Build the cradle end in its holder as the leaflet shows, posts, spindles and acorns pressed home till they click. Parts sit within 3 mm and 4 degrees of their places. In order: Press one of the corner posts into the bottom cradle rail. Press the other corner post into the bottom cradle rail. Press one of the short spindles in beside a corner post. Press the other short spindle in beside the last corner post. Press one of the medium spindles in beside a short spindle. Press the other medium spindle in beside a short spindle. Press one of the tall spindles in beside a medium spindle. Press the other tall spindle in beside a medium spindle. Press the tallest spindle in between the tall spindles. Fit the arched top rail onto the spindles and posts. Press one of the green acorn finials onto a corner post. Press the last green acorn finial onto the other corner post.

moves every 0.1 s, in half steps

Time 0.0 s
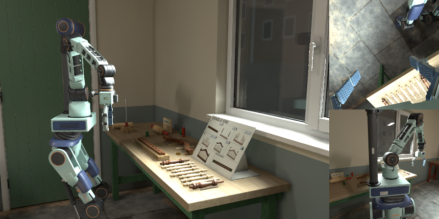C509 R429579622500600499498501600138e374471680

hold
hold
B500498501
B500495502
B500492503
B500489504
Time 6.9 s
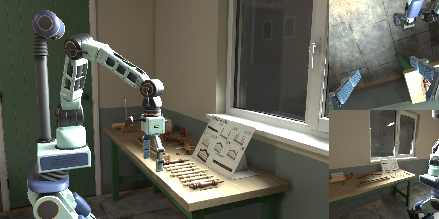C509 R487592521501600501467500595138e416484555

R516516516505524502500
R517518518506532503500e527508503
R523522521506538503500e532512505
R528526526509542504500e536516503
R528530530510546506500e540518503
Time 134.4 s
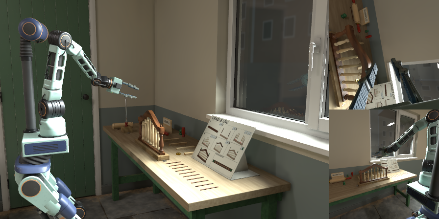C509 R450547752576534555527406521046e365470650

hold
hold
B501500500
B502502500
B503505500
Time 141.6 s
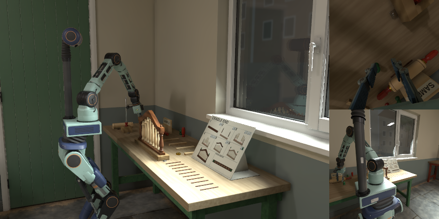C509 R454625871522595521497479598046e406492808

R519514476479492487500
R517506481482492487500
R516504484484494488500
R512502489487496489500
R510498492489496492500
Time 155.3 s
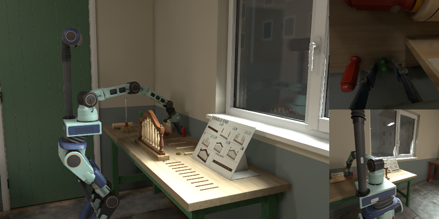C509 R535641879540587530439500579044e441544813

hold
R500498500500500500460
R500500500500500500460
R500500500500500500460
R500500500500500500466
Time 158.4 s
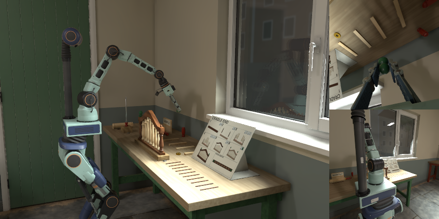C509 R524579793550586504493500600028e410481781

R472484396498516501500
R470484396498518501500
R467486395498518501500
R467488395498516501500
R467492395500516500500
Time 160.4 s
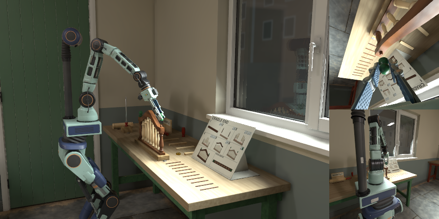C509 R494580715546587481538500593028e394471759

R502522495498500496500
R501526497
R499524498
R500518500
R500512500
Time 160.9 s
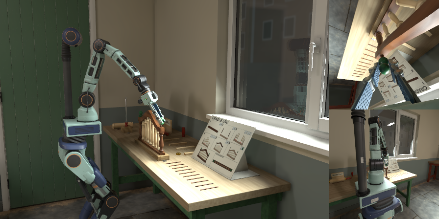C509 R494586715547586481538500593028e398472759

R500510500
R500512500
R500516500
R498520501
R500520500
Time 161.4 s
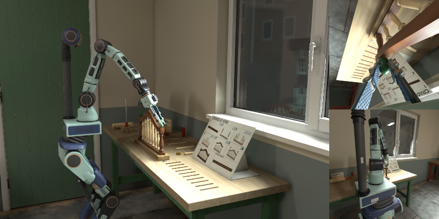C509 R494590715547586481538500593028e400473758

R500516500
hold
R500514500
hold
hold
R500506500
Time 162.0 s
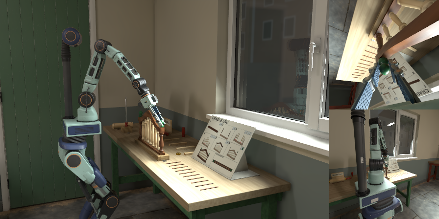C509 R494590715548585481538500593028e401473757

R500500500499500503510
hold
R500498500
R500498500
R498496501
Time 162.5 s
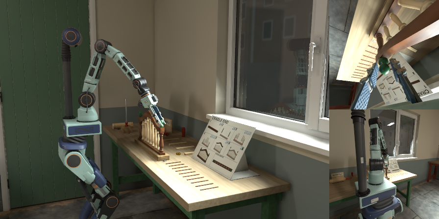C509 R494590715547586480537501593038e400473758

R493486504
R487476505
R491482505e484496513
R496494502e499500519
Re505502518
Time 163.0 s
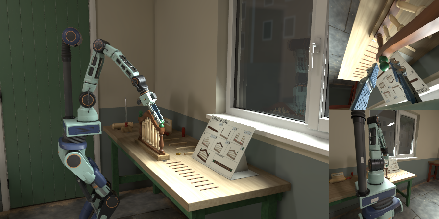C509 R492586716547586480537500593038e397472761

Re507504517
R492484502500500500537
R478456510
R461438508
R454440500
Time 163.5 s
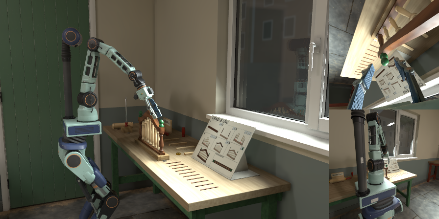C509 R486577717548586481537500593070e387470761

R455448493
R452450483
R449448478
R456454479
R469466485
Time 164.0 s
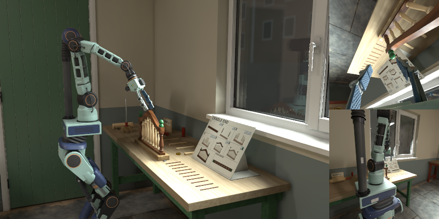C509 R474564713548586481537500593075e362470742

R484482493
hold
hold
hold
hold
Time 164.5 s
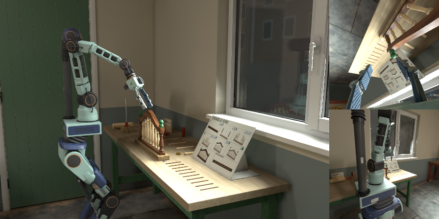C509 R472562712547586481538500593075e359471741

hold
hold
hold
hold
hold
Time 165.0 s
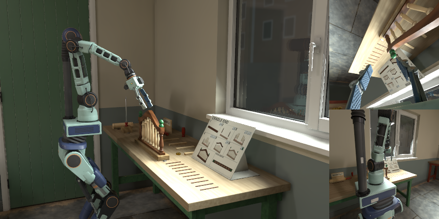C509 R472562712547586481538500593075e359471741

done
